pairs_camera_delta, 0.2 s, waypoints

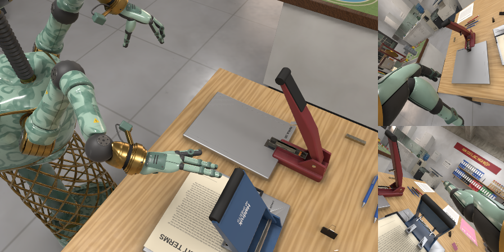R -9 109 702, 44 49 75, 88 -9 -46, 24, tips 47 87 63, 22 118 85, 3 129 86. L -124 -231 855, 0 62 79, -98 17 -14, 81, tips 13 10 103, 18 -89 104, 3 -89 105. Camera 1741, 0 -62 -79

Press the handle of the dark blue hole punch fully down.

done
